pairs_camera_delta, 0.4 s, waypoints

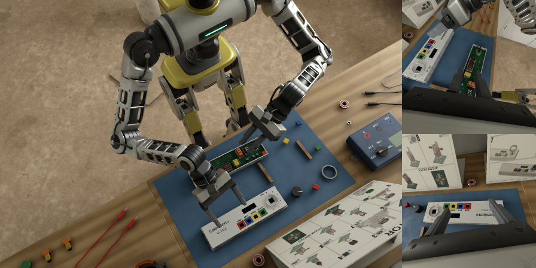R 86 230 1007, 53 79 31, -76 60 -23, 88. L 144 35 1072, -56 71 43, -57 -71 42, 27. Base. Camera 1958, -9 -46 -89

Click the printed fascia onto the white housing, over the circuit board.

R: position x=+12 y=+7 z=+8 rotation rx=+3.0 ry=+12.0 rz=+24.3 | L: position x=+57 y=-25 z=+8 rotation rx=-0.5 ry=-1.7 rz=-3.1 | base forward=+0 left=+0 turn_left=+0.0
